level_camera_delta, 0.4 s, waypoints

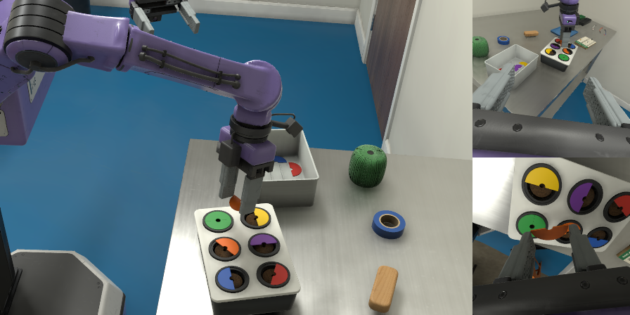R 41 740 849, -10 98 -17, 62 -8 -78, 47. L -101 612 1232, 47 25 -84, -86 -5 -50, 94. Camera 869, 3 61 79, 100 -5 0

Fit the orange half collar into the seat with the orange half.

R476535437496484517498 L500500500
